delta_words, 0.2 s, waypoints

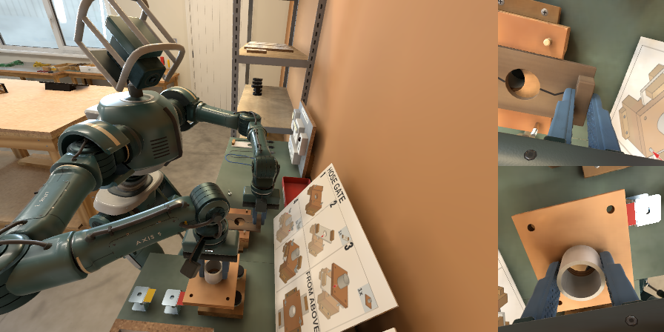R -54 485 311, 1 100 0, -100 1 6, 43. L 64 539 533, 0 100 0, 100 0 -6, 15. Base. Camera 606, 3 53 85, 100 -6 0

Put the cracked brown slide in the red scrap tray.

R right 0 tipaway 1 close 10 L up 22 away 13 ccw 1 close 15 B500500500
